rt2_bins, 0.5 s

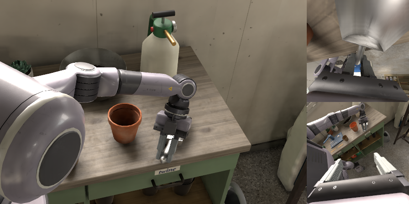R 337 -87 1157, 3 76 -65, 92 -28 -28, 94. L 478 349 828, -32 -41 -85, 81 -59 -1, 21. Camera 157 -379 1783, 26 68 -69, 95 -30 6

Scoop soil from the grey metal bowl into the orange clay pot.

0 128 128 128 128 128 128 0 128 128 129 128 128 128 102
